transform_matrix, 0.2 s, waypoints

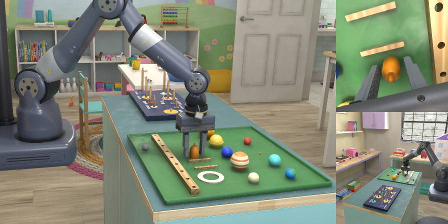R 519 -229 26, 0 0 -100, -100 -6 0, 42. Base. Camera 104 -1400 523, 26 92 -29, 97 -26 3
matrix: 0.061 -0.998 0.001 0.519 -0.998 -0.061 -0.001 -0.229 0.001 0.000 -1.000 0.026; gripper: 0.042
base: 0.000 0.000 0.000

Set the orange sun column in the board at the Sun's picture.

matrix: 0.061 -0.998 0.002 0.519 -0.998 -0.061 -0.002 -0.230 0.002 -0.002 -1.000 0.022
